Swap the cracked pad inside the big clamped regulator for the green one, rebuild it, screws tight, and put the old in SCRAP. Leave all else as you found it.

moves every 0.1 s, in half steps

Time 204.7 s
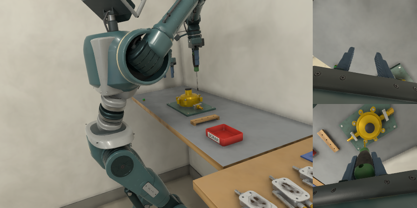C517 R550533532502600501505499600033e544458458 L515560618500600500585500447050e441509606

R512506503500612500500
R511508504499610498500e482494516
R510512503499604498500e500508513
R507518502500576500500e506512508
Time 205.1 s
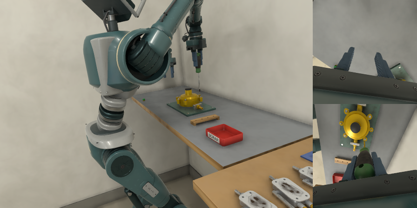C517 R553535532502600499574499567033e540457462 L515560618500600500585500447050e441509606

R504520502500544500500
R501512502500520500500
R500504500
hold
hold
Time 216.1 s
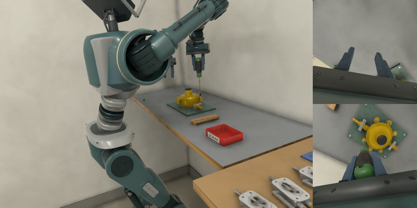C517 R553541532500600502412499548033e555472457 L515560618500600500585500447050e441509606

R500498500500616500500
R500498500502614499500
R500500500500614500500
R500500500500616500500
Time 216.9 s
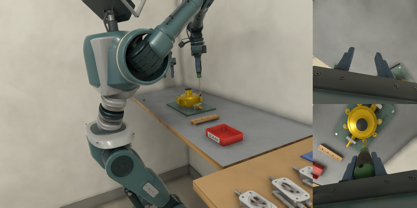C517 R553542532502600500529499596033e547464461 L515560618500600500585500447050e441509606

R500506500500410500500
R500506500500388500500
R500506500500382503500
R500506500500384503500
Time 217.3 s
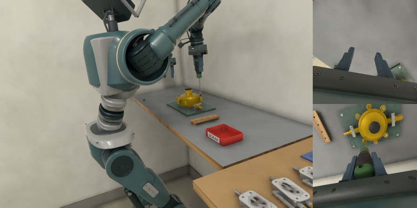C517 R553542532502600501456500590033e552468459 L515560618500600500585500447050e441509606

R500506500500384503500
R500506500501382502500e521528494
R500506500500382503500
R500506500498382501500
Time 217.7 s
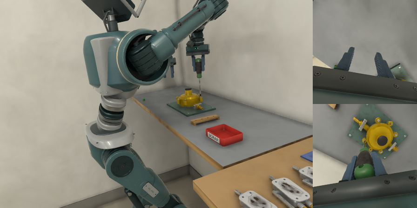C517 R553542532500600502407500536033e556474457 L515560618500600500585500447050e441509606

R499506498500384500500
R500506497501384502500
R502506499500382503500e511524501
R500506500498382501500
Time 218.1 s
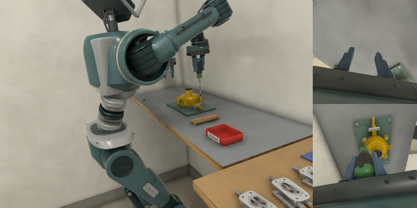C517 R553542532499600501418500443033e559479457 L515560618500600500585500447050e441509606

R500506500498384501500
R500506497498382501500
R502506499498382501500
R502506499498384501500
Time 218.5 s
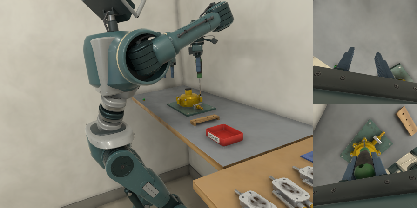C517 R553542532499600499489499401033e561484458 L515560618500600500585500447050e441509606

R502506499498384501500e504516505
R502506499498384501500
R502506499498382501500
R502506499500382500500
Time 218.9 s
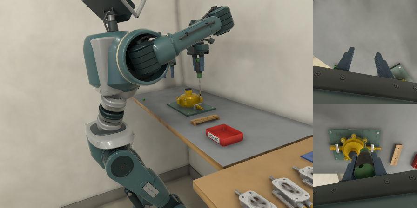C517 R553542532499600498568499426033e562487459 L515560618500600500585500447050e441509606

R502506499500390500500
R502506499500430500500
hold
hold
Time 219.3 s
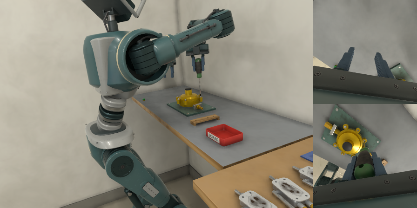C517 R553542532500600498595499469033e562490458 L515560618500600500585500447050e441509606

hold
R501498502
R501492502498506501500
R500490500500546500500e496484498
R499494498502590499500e496480498
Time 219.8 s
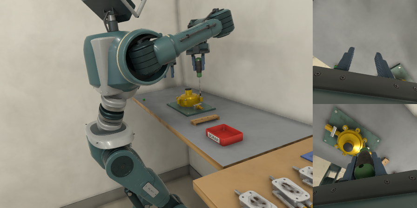C517 R553541532500600498590499456033e562488459 L515560618500600500585500447050e441509606

R500498500502610499500
R500500500500612500500
R500500500500614500500
R500500500500616500500e495480497
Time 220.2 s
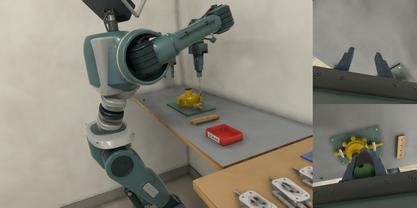C517 R553541532499600499528499404033e561485458 L515560618500600500585500447050e441509606

R500498500500614500500
R500498500502614499500
R500500500502614499500
R501500502500616500500
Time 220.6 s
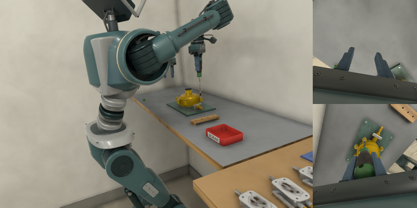C517 R553541532498600501446500416033e560481457 L515560618500600500585500447050e441509606

R500500500500614500500e487474500
R500498500500614500500
R500498500502614499500
R500500500502614499500
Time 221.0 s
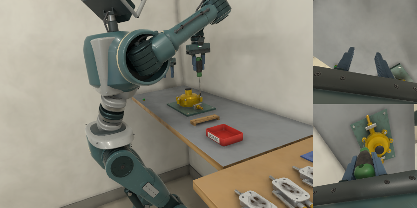C517 R553541532499600502401499486033e558476457 L515560618500600500585500447050e441509606

R500500500500614500500
R501500502500614500500e481470508
R501498502500614500500
R500498500500614500500
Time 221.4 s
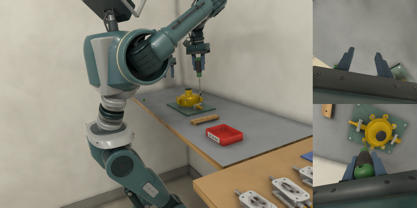C517 R553541533501600502424499565033e554470458 L515560618500600500585500447050e441509606

R502500499499616498500
R502500499499614498500
R500500500500614500500e470470511
R500500500500608500500
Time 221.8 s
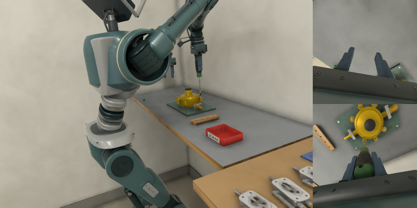C517 R553541532502600501500499600033e549464460 L515560618500600500585500447050e441509606

R499506498500568500500
R499514498500516500500
R500510500500456500500
R500506500500410500500
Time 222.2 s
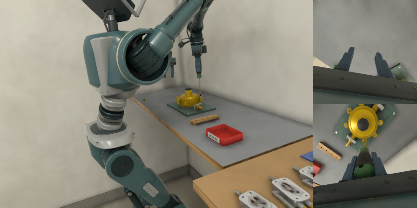C517 R553542532502600500516499599033e547464461 L515560618500600500585500447050e441509606

R500506500500388500500
R500506500500384503500
R501506502500382503500
R500506500500382503500e523528490
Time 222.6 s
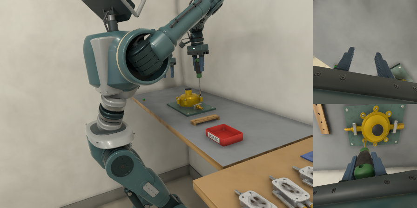C517 R553542533501600501438500578033e553470458 L515560618500600500585500447050e441509606

R500506500501382502500
R500506500500382500500
R500506500498384501500
R500506500500384503500
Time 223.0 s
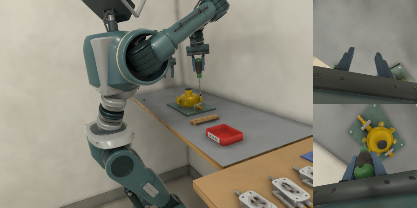C517 R553542533500600501400500504033e557475457 L515560618500600500585500447050e441509606

R500506500500384503500
R500506500500384503500e512524499
R499506498500384503500
R499506498500384503500
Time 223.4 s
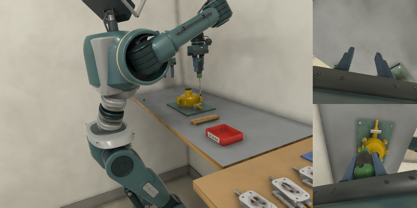C517 R553542533499600500431499428033e560480457 L515560618500600500585500447050e441509606

R500506497498382501500
R502506499498382501500
R502506499498382501500e505518503
R502506499498382501500
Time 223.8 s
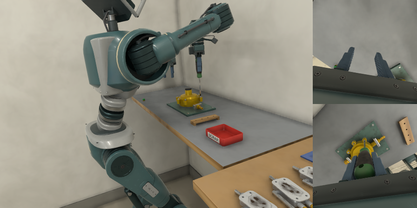C517 R553542532499600499510499400033e561485458 L515560618500600500585500447050e441509606

R502506499498382501500
R502506499498384501500
R502506499498384501500
R502506499498390501500e503512500
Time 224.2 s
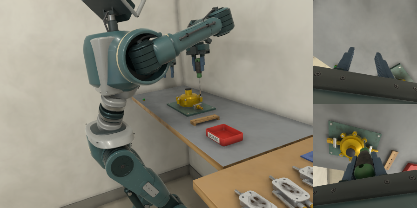C517 R553542532500600498582499443033e562488459 L515560618500600500585500447050e441509606

R502506499500432500500
R500506500500474500500
hold
hold
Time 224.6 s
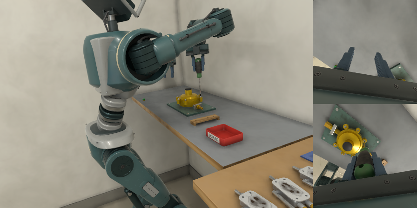C517 R553542532501600498595499470033e562489459 L515560618500600500585500447050e441509606

R502498499
R502492499500506500500
R500490500500546500500
R500494500500590500500
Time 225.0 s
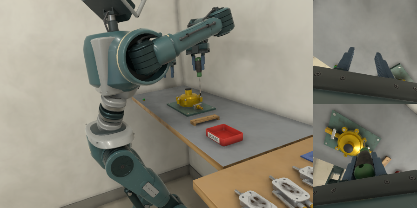C517 R553540532500600498586499448033e562488458 L515560618500600500585500447050e441509606

R500498500500610500500
R500500500500614500500e495482497
R498500501500614500500
R498500501502616499500
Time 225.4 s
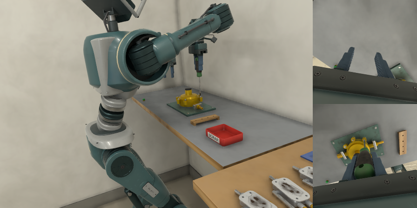C517 R553541532498600499517499402033e561485458 L515560618500600500585500447050e441509606

R500498500502616499500
R500498500500614500500
R500500500500614500500e492476499
R501500502502614499500
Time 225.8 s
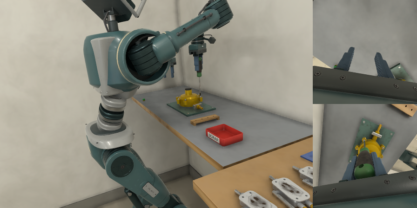C517 R553540532498600501437499423033e560481457 L515560618500600500585500447050e441509606

R500500500502614499500
R500500500500614500500
R500500500500614500500e486474501
R501498502500616500500
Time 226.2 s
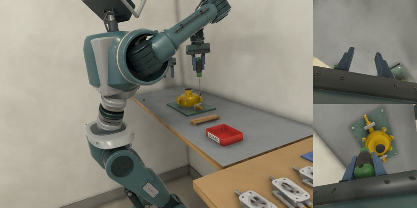C517 R553541533499600502400499497033e557476457 L515560618500600500585500447050e441509606

R502498499500614500500
R502498499500614500500
R500500500500614500500e478470507
R500500500499614498500
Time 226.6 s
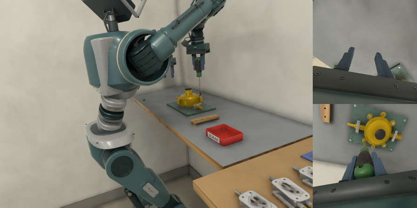C517 R553541532501600502432499573033e554470457 L515560618500600500585500447050e441509606

R500500500499614498500
R500500500502614499500
R502498499502614499500
R502500499500608500500
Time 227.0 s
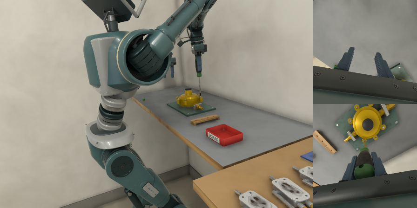C517 R553540532502600501510499599033e548464459 L515560618500600500585500447050e441509606

R500506500500568500500
R500514500500516500500
R500510500500456500500
R500506500500410500500e519518492
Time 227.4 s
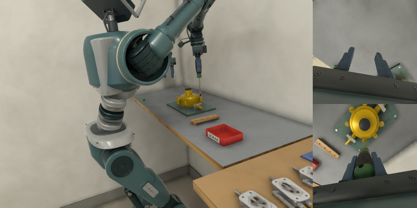C517 R553542532502600501507499600033e548464460 L515560618500600500585500447050e441509606

R500506500500388500500
R500506500500382500500
R501506502498384501500
R501506502500384503500
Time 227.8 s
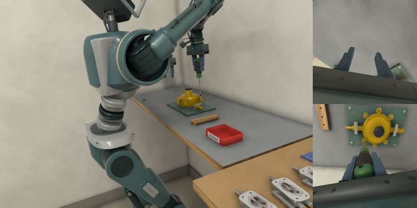C517 R553542533501600501430500571033e553469458 L515560618500600500585500447050e441509606

R500506500500382503500e522528493
R500506500501382502500
R499506498501382502500
R500506500498384501500
